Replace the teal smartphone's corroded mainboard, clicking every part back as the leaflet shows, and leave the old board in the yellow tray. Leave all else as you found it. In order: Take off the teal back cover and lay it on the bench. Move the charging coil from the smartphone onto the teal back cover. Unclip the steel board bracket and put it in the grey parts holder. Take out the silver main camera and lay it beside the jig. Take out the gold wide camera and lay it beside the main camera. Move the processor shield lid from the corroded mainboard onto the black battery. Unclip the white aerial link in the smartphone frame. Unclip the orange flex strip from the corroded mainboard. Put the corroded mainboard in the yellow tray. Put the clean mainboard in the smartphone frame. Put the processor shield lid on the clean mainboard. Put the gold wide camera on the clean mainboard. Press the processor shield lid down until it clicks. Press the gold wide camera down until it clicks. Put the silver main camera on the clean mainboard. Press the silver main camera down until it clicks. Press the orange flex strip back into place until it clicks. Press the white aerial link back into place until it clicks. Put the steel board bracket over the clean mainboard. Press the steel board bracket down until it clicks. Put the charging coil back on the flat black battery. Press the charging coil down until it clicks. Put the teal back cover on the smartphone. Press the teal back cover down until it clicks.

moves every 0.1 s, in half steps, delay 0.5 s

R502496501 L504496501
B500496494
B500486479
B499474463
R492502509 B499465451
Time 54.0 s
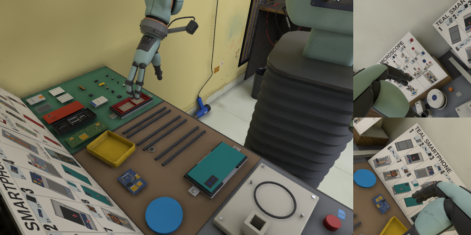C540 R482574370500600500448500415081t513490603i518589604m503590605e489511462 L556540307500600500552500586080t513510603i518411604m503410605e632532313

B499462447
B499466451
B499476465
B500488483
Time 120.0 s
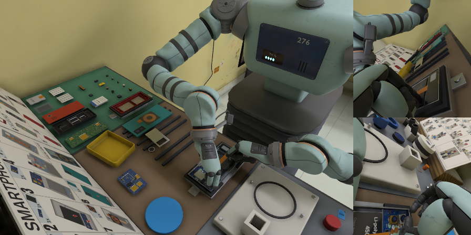C540 R522625337501600495512495401003t514528590i515550591m505536562e482592426 L540627357459589519584545471000t518463567i514458605m505463562e647612327

R496520501500488500500
R497514503
R499508502500498500500
hold
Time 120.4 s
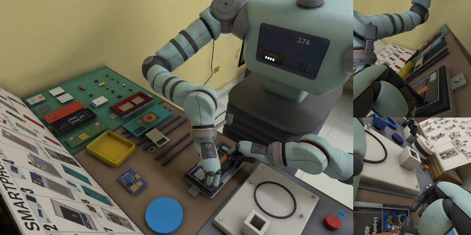C540 R522625337501600495514495401003t514528590i515551591m505536562e481592426 L540627357459589519584545471000t518463567i514457605m505463562e647612327

hold
hold
Rt500505501i500496501
Li498493501
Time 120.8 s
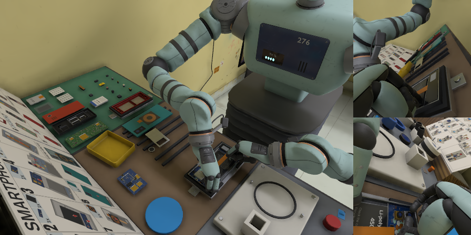C540 R522629337501600495520495402003t514528590i515551591m505536562e482593427 L540627357459589519584545471000t518463567i514457605m505463562e647612327

Ri500495500
Rt500500499i500499499
Rt501502498i501497498m500500499
Rt501503497i501496497m500500497
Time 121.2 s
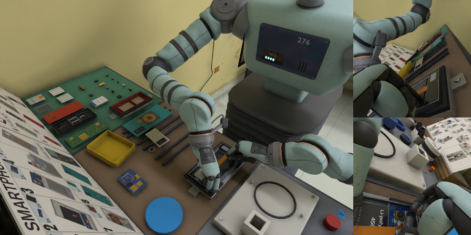C540 R522629337501600495520495402003t514528590i515551591m505536562e482593427 L540627357459589519584545471000t518463567i514457605m505463562e647612327

Rt501503498i501496498
Rm500500497
Rm500500497
hold
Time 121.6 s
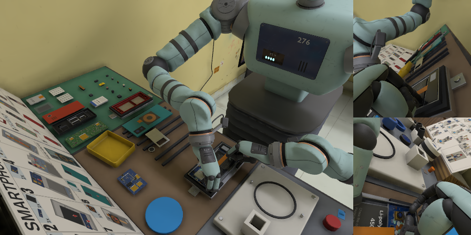C540 R522629337501600495520495402001t514530591i515550592m505536562e482593427 L540627357459589519584545471000t518463567i514457605m505463562e647612327

hold
R499496502m500500498
R498492501
R498492501t500503499i500497499m500501498
Rt500502499i500498499m500501500
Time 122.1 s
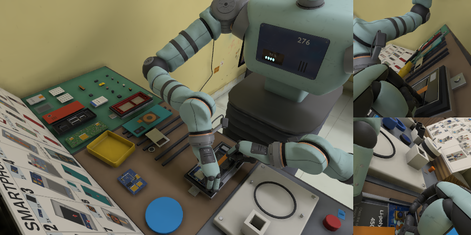C540 R522629337501600495520495402001t515529590i516549591m506536558e482593427 L540627357459589519584545471000t518463567i514457605m505463562e647612327

Rm500500501
hold
R499496502
R497490503500502500500
R493484506500504500500
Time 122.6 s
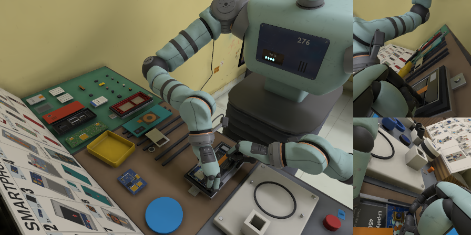C540 R522628337501600495520495402001t515529590i515549592m506537555e481593427 L540627357459589519584545471000t518463567i514457605m505463562e647612327

R489488513500508500500
R485494519500514500500
R481498522500516500500
R479498523500518500500
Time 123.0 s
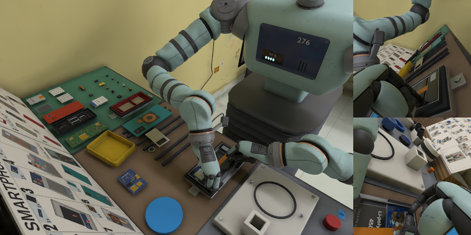C540 R522627337501600495520495402001t514529590i515549592m506537556e481593427 L540627357459589519584545471000t518463567i514457605m505463562e647612327

R479498523500516500500
R481500522500516500500
R481500522500516500500
R481498522500516500500
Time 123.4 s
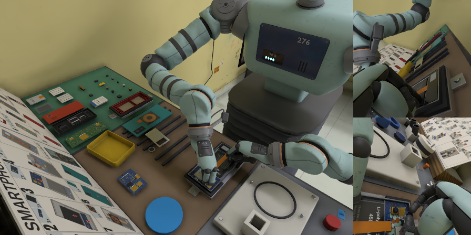C540 R519625340500600495512495401001t514529590i515549592m506537556e480592429 L540627357459589519584545471000t518463567i514457605m505463562e647612327

R479500523500516500500
R481500522500516500500 Li499493501
R481498522500516500500
R481498522500518500500
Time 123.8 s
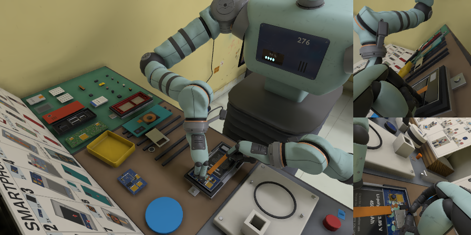C540 R515625345500600495498495400001t514529590i515549592m506537556e479593435 L540627357459589519584545471000t518463567i514457605m505463562e647612327

R481500522500518500500
R481500520500516500500
R481502520500516500500
R483506520502516499500
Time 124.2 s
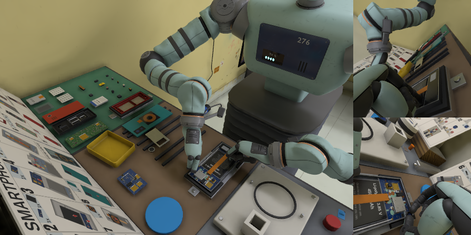C540 R511625350499600495485494401001t514529590i515549592m506537556e478594440 L540627357459589519584545471000t518463567i514457605m505463562e647612327

R489512513
R495518506500502500500
R497520503
R498520501
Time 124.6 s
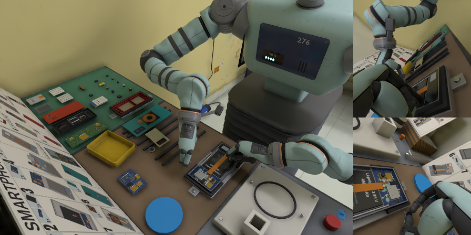C540 R507626355498600494472494404001t514529590i515549592m506537556e477595444 L540627357459589519584545471000t518463567i514457605m505463562e647612327

R498516501
R498512501
hold
R501502502
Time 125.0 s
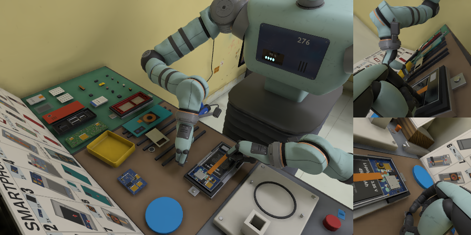C540 R506629356498600495469495405001t514529590i515549592m506537556e478596446 L540627357459589519584545471000t518463567i514457605m505463562e647612327

hold
hold
hold
hold
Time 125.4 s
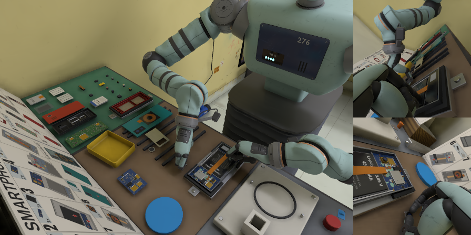C540 R505632356498600495469495405001t514529590i515549592m506537556e479598447 L540627357459589519584545471000t518463567i514457605m505463562e647612327

hold
R498500501
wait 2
Rt500501500i500499500
Rt500500501i500499500
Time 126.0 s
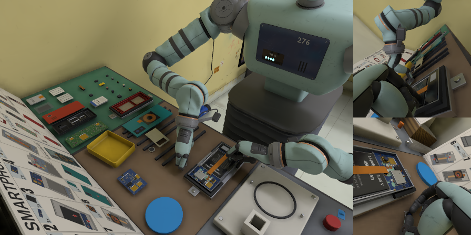C540 R506633356498600495469495405001t514529590i515549592m506537556e479598447 L540627357459589519584545471000t518463567i514457605m505463562e647612327

Rt500499500i500501500
Rt500498500i500502500
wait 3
R498492501t500501501i500499500m500500505
R498482501
R500468500m500500505
R505458496500498500500
R518466484500488500500
R533480472500476500500
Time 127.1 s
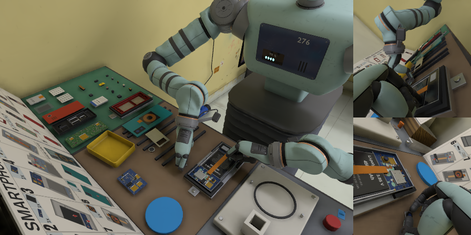C540 R506633356498600495469495405003t514528590i515551592m506537556e479598447 L540627357459589519584545471000t518463567i514457605m505463562e647612327

R544492464500470500500
R547498461499468498500
R549500461499468498500
R547500461499468498500
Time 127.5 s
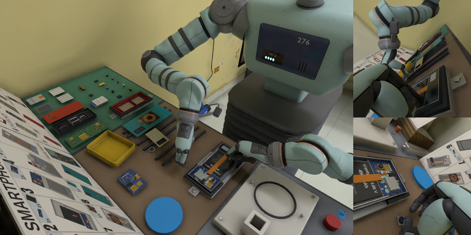C540 R506626356498600495469495405002t514529591i515550592m506536562e478595445 L540627357459589519584545471000t518463567i514457605m505463562e647612327

R538498466500472500500
R528498475498480501500 Li499493501
R516498489498490499500
R503498497
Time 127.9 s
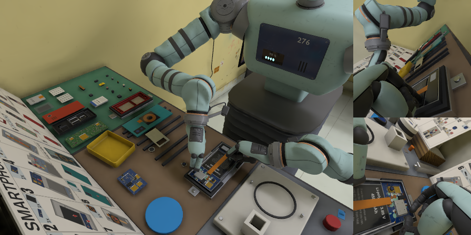C540 R517624347500600495493495400002t514529591i515550592m506537562e480594434 L540627357459589519584545471000t518463567i514457605m505463562e647612327

L494516502
hold
R499500502502500499500
R496512501511500501500
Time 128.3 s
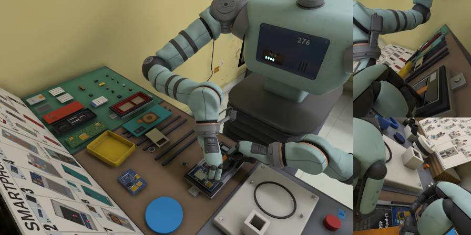C540 R525625340500600495511495401002t514529591i515550592m506537562e482594427 L540627357459589519584545471000t518463567i514457605m505463562e647612327

R494522500517498501500
R496520499513498501500
R496514501
hold
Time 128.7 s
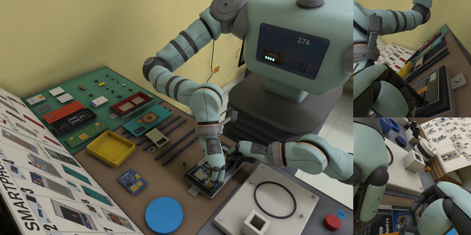C540 R525625340501600495511495401002t514529591i515550592m506537562e482594427 L540627357459589519584545471000t518463567i514457605m505463562e647612327

R497502505
R498500507i500501501
R496500509
hold
